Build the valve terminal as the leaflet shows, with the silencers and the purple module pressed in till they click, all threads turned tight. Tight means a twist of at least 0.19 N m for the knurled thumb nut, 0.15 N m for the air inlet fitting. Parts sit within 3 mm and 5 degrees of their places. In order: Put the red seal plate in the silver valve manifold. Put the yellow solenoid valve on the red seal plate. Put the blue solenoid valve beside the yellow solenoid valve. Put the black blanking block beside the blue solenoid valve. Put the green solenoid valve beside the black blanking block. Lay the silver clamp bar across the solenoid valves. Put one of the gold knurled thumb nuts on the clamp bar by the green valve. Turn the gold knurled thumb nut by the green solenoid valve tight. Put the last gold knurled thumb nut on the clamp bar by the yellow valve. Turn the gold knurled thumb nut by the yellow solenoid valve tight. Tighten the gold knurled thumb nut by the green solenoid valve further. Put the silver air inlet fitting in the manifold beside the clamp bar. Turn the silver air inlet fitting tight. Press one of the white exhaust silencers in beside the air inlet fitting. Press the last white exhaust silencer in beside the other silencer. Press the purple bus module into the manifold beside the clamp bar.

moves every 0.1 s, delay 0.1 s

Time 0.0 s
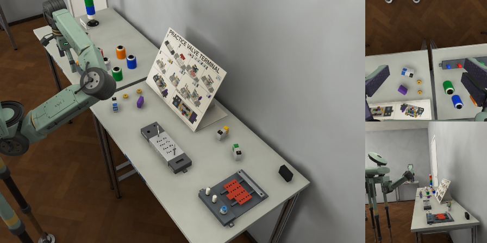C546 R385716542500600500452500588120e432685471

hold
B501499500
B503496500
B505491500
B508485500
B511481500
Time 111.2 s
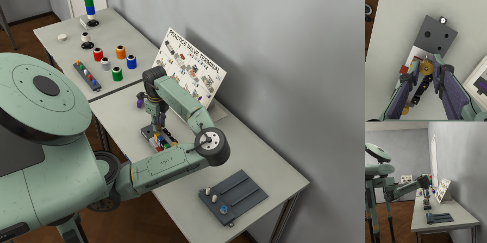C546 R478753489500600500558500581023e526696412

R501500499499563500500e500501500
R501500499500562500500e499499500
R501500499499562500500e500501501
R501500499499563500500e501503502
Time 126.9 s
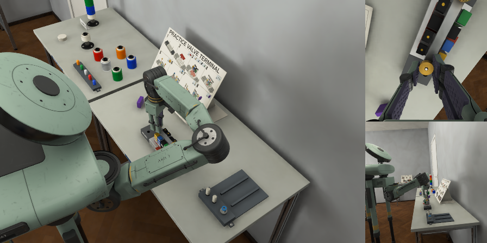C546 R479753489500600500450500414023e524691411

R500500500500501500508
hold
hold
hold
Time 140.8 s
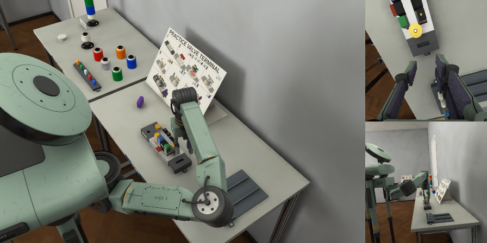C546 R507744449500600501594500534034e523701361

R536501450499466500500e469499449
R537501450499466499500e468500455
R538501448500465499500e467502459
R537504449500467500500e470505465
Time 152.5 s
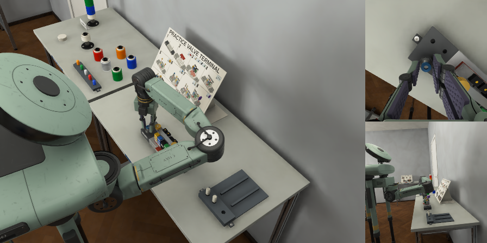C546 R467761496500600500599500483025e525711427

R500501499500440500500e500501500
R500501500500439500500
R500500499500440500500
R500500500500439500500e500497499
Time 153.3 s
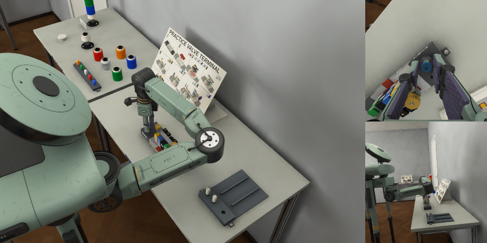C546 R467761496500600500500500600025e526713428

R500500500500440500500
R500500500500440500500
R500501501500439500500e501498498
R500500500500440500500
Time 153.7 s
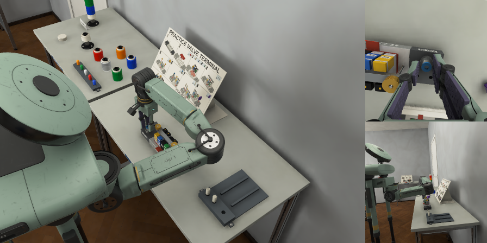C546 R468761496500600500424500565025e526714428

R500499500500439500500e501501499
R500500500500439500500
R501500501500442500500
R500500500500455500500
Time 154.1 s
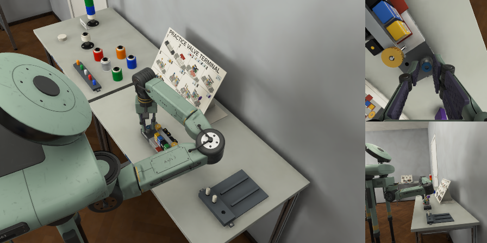C546 R468761496500600500401500484025e526715428

R500500500500477500476
R500501500500512500500
R500500500500543500500
R500500500500559500500
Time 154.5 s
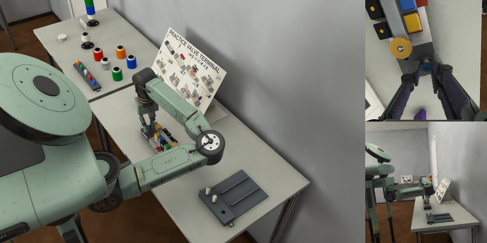C546 R468761496499600500404499472017e526717429

R500500500500563500500
R500500500500564500500
R500500500500563500500
R500500500500562500500
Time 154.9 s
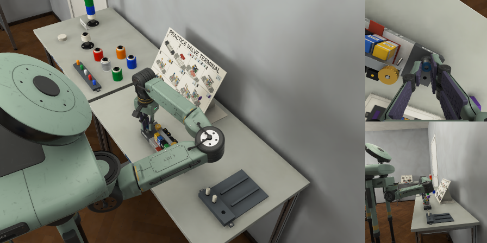C546 R468761496500600500418500557016e526711427

R500500500500563500500
R500500500500562500500
R500500500500564500500
R500500500500563500500
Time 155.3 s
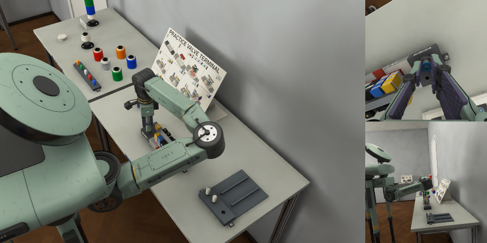C546 R468761496500600500493500600015e524704425

R500500500500563500500
R500500500499562500500e498494500
R500500500499563500500e500500501
R500500500500562500500e500502501
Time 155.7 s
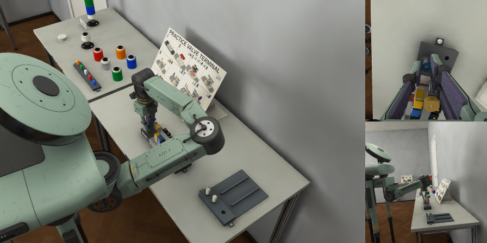C546 R467761496500600500574500567015e523697424

R500500500500562500500e500501501
R500500501500562500500e499498501
R500500500500563500500e500501501
R500500500500562500500e499498500
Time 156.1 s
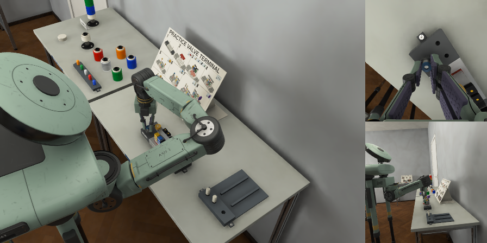C546 R467761496500600500599500485015e523697425

R501500500500563500500e501503500
R501500500500563500500e500499500
R501500500500562500500e500500500
R501500500500563500500e500500500
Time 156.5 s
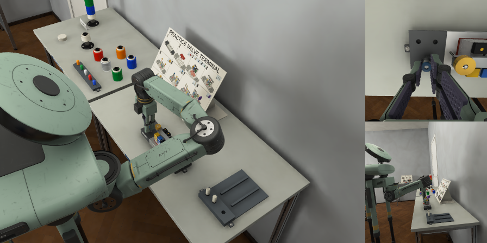C546 R467761496500600500550500413015e523698425

R501500500500563500500
R501500500500564500500
R501500500500558500500e494481495
R501500500500537500500
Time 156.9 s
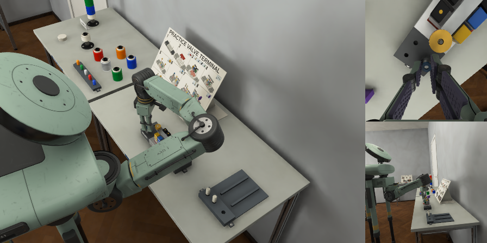C546 R468761496500600500464500407015e522694424

R500500500500516500500
hold
hold
R500500500500475500510
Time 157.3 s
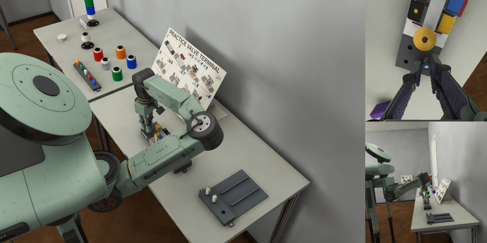C546 R468761496500600500443500418015e521691423

R500500500500451500509
R500500500500440500500
R500500500500439500500e507522504
R499500500500440500500
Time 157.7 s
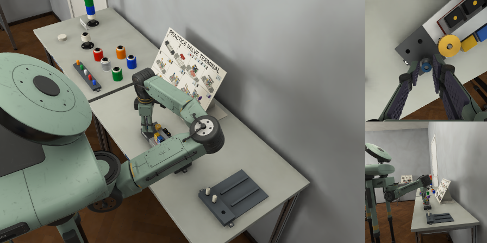C546 R468761496500600500505500400025e522696424

R499500500500439500500
R499500500500440500500
R500500500500439500500e504520504
R500500500500440500500
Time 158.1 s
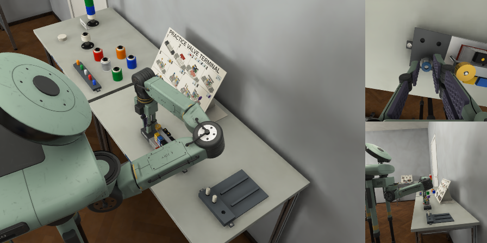C546 R467761496500600500580500440025e524704426

R500500500500440500500
R500500499500439500500
R500500499500439500500
R500500500500440500500
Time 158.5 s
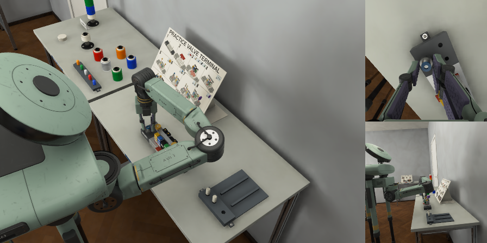C546 R467761496500600500598500522025e525711428

R500501500500439500500e500500500
R500501500500440500500
R500500500500440500500
R500500500500439500500e500500500
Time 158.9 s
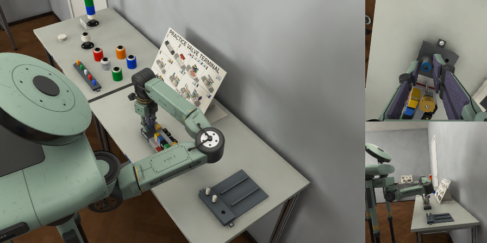C546 R467761496500600500546500589025e526713428

R501500500500439500500e500495498
R501499499500439500500
R500500500500440500500e501505500
R500500501500440500500e499495500
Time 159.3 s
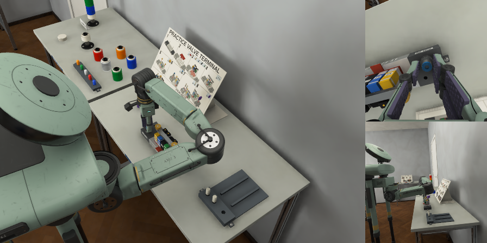C546 R468761496500600500461500592025e526714428

R500500500500440500500
R500500500500440500500
R500501500500439500500e500497499
R501500501500440500500e499492499
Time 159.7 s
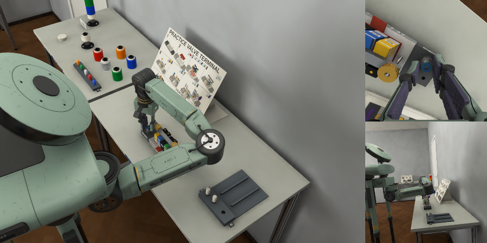C546 R468761496500600500405500530025e526715428

R500499500500443500500
R500500500500456500500
R500500500500476500476
R500500500500511500500
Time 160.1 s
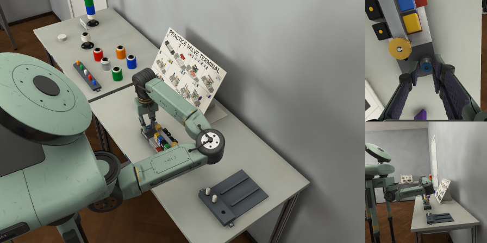C546 R468761496500600500408500461025e526715428

R500500500500543500500
R500500500500560500500
R500500500500563500500
R500500500500562500500
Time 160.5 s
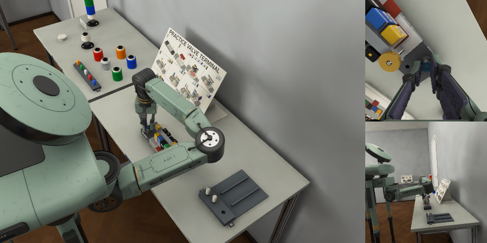C546 R468761496500600500402500518016e526712427

R500500500500563500500
R500500500500562500500
R500500500500563500500
R500500500500561500500
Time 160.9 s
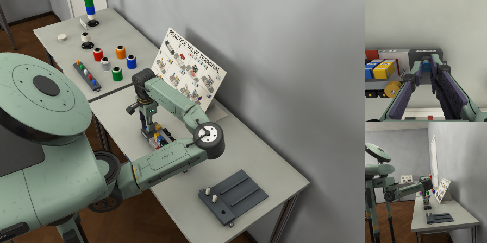C546 R468761496500600500454500589015e525705426

R500500500500562500500
R500500500500564500500e496486498
R500500500500563500500e498496500
R500500500500562500500e498497501
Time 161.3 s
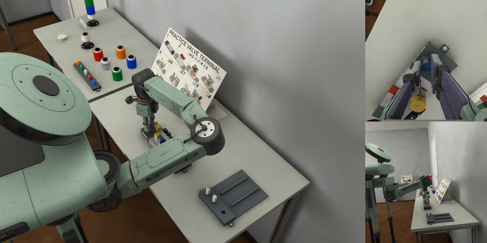C546 R467761496500600500540500592015e523698424

R500500500499562500500e500502502
R500500500500563500500
R500500500500563500500e501503501
R500500500500563500500e500501501
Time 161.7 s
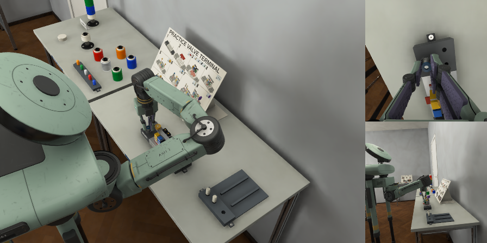C546 R467761496500600500596500527015e523697424

R500500500500562500500e501503501
R500500500500562500500e500501500
R501500500500562501500e500500499
R501500500500562501500e501502499
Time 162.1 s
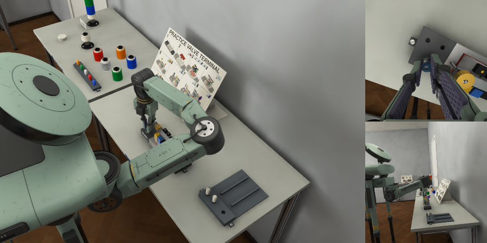C546 R467761496500600500581500442015e523698425

R501500500500563500500e499497500
R500500500500562500500e501502500
R500500500500562500500e500499500
R501500500500563500500
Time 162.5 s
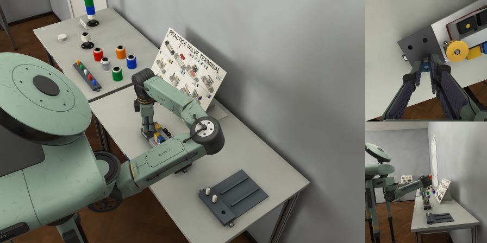C546 R468761496500600500504500400015e523698425

R500500500500558500500
R500500500500537500500
R500500500500514500500
hold
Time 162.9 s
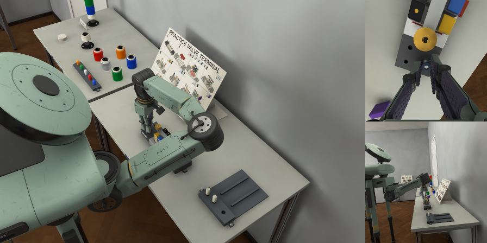C546 R468761496500600500442500418015e521692424

hold
R500500500500476500510
R500500500500451500509e506520504
R500500500500440500500
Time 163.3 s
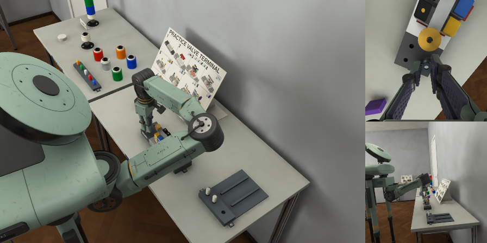C546 R468761496500600500460500408019e521693424

R500500500500438500500
R499500500500439500500
R499500500500440500500
R500500500500439500500e504520504
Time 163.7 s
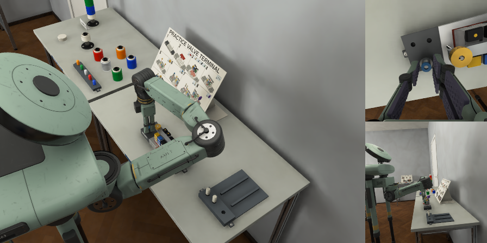C546 R467761496500600500546500411025e524702425

R500500500500440500500
R500500500500439500500
R500500500500439499500
R500501499500440500500
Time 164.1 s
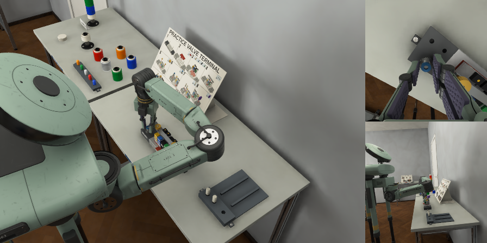C546 R468761496500600500598500478025e525709427

R500500499500439500500e501516504
R500500500500439500500e500505502
R500500500500438500500e500497499
R500500500500440500500
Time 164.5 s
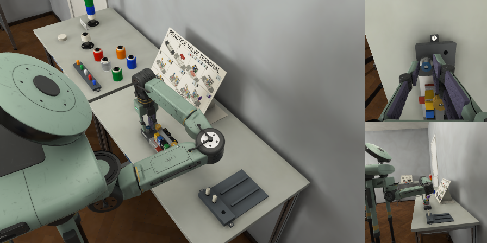C546 R467761496500600500579500561025e526714428

R500500499500442500500
R500500500500456500500e500500500
R500500500500476500476e499487497
R500500500500512500500
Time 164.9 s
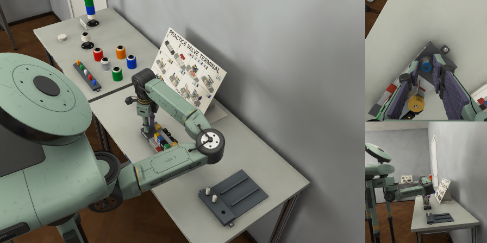C546 R467761496500600500520500598025e526715428

R500500500500542500500
R500500500500550500500
R500500500500546500500
R500500500500541500500
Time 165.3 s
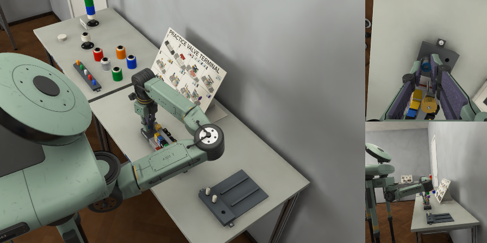C546 R467761496500600500566500575016e525708427

R500500500500541500500
R500500500500540500500
R500500500500540500500
R500500500500540500500
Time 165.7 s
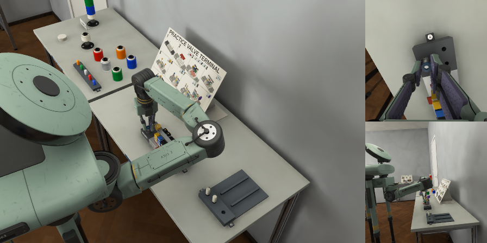C546 R467761496500600500596500526016e524703425

R500500500500540500500
R500500500500540500500
R500500500500541500500e498493499
R500500500500540500500e502506501
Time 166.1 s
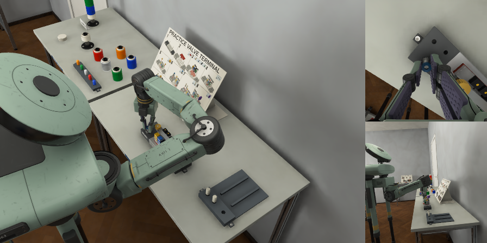C546 R467761496500600500595500470015e523697424

R500500500500540500500
R500500500500541500500
R500500500500493500500
hold
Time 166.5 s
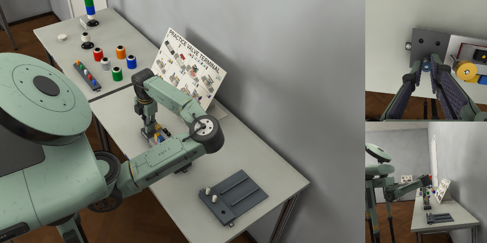C546 R467761496500600500567500426016e522696424

hold
hold
hold
R500500500500523500500
R500500500500543500500e501502500
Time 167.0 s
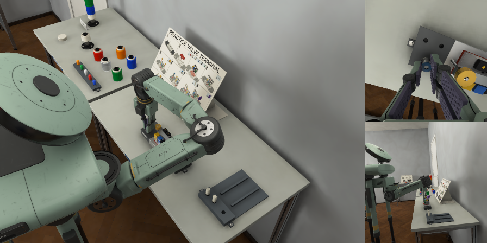C546 R467761496500600500582500443015e523698425

R500500500500543500500e503507500
R500500500500531501500
R500500500500517500500
R500500500500506500500
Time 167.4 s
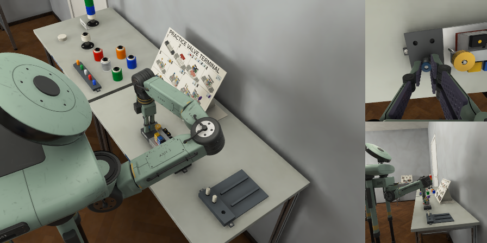C546 R467761496500600500542500409016e523698425

hold
hold
R500500500500512500500
R500500500500523500500
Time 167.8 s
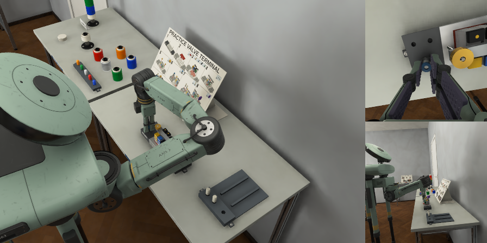C546 R467762496500600500538500407015e523698425

R500500500500528500500e501505501
R500500500500490500500e501504501
hold
hold
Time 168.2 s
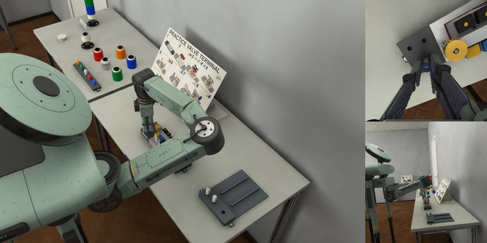C546 R468762496500600500521500402016e523698425

hold
hold
R500500500500515500500
R500500500500530500500e502506501
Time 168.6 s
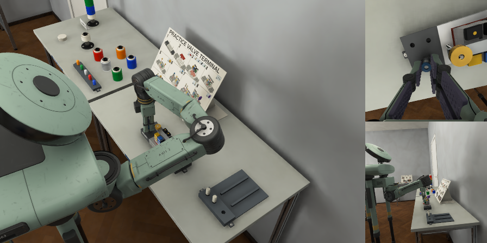C546 R467762496500600500530500405015e523697424

R500500500500533500500
R500500500500527500500e501502500
R499500500500516500500
hold
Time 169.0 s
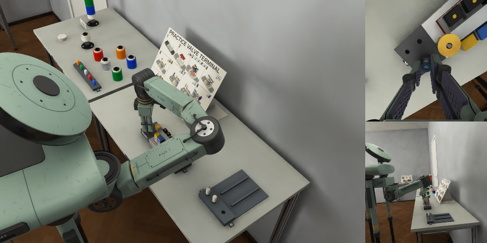C546 R468762496500600500489500401016e523698425

hold
R500500500500501500510
hold
hold
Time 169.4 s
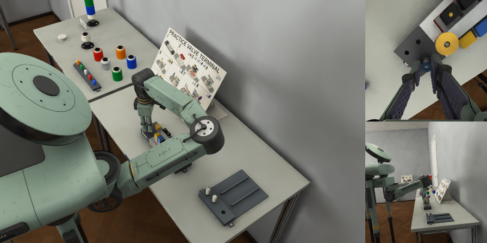C546 R468762496500600500487500401020e523697425

hold
hold
hold
R500486500
R501471499500499500500
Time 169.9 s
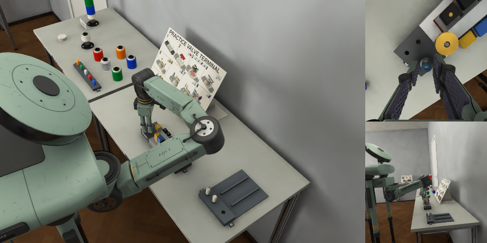C546 R468761496500600500487500401026e523697425

R508459490500495500503
R516458480500489500500
R527469467500479500500e513504460
R533485458500470500500e518519453
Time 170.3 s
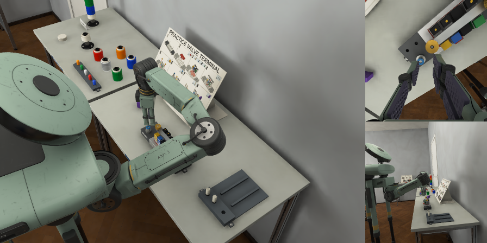C546 R472745491500600501498501400026e523692418

R537496455499463500500e519529450
R536499456499459500500e512521447
R535501456499457500500e504510443
R535501456499455500500e498502440
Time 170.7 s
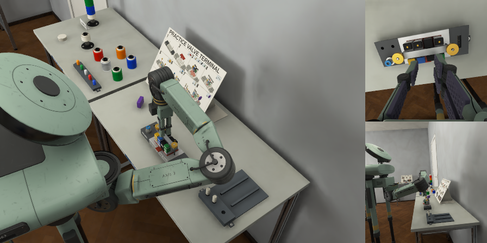C546 R487742472500600501549501413029e529701398

R534501458499455500500e494502442
R535501458499454500500e489500442
R534501458499454499500e484498443
R534500457500454499500e479496444
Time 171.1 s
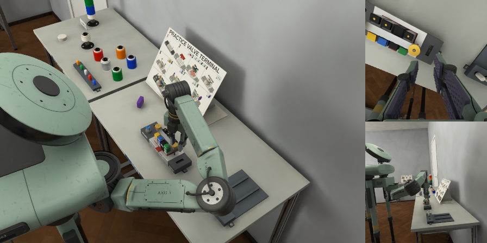C546 R501743455499600500592501460029e527702373

R534500457500455500500e476496447
R535502457499457500500e475498452
R537506455499459499500e473502454
R536511456499463499500e473505458
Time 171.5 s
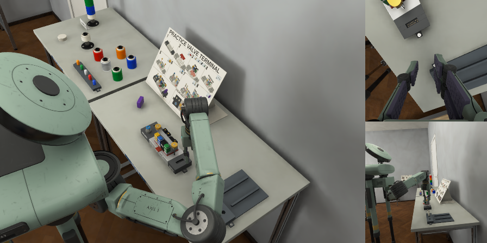C546 R515743437500600500598500521029e517701350

R531519462500471500500e476506467
R524526470499481500500e481506475
R515527481499489499500e489508484
R506523492
